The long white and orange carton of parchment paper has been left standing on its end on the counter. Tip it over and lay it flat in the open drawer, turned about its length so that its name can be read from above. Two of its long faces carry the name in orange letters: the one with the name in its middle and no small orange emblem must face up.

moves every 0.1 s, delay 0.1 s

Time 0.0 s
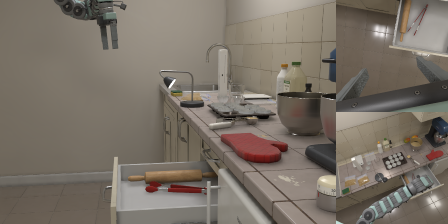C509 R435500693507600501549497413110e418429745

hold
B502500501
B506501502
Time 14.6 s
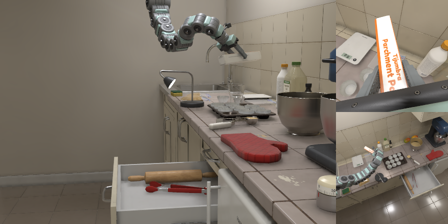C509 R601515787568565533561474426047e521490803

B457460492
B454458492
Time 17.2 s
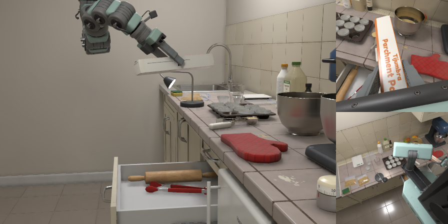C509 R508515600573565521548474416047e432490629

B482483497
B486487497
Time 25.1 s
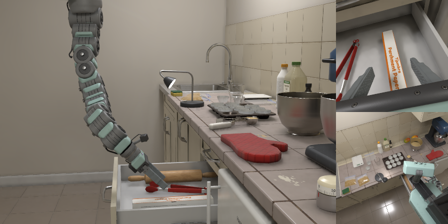C509 R494624602570571507511500401083e427564648

R485473499
R492485500
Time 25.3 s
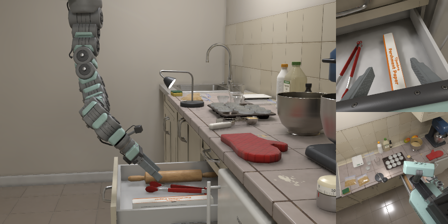C509 R490617601570571507511500401083e425563649

hold
R501499501500499500500
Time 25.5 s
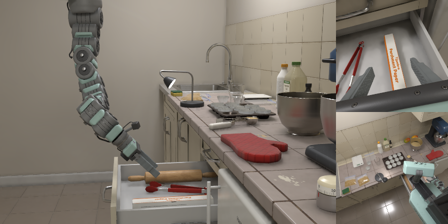C509 R489614601570571508511500401083e424562649

hold
hold
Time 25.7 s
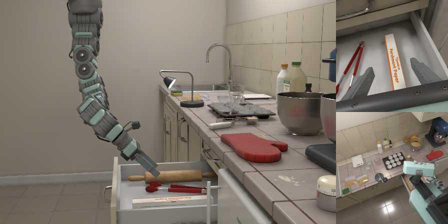C509 R489614601570571508512500401083e424562649

hold
hold
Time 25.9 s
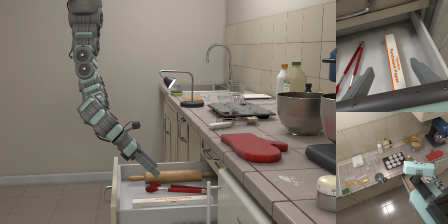C509 R489614601570571508512500401083e424561649

hold
hold
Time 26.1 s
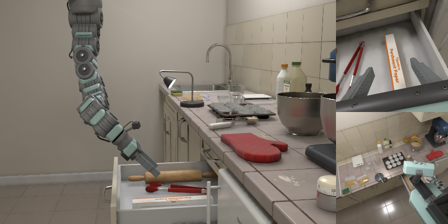C509 R489614601570571508512500401083e424561648

hold
hold
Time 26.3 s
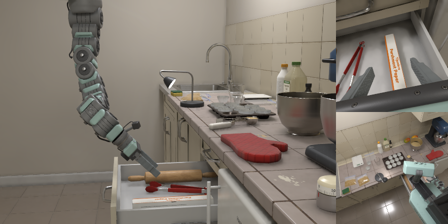C509 R489614601570571508512500401083e424561648

hold
hold
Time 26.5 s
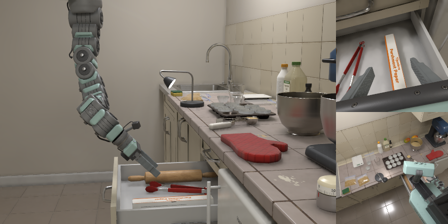C509 R489614601570571508512500401083e424561648

done
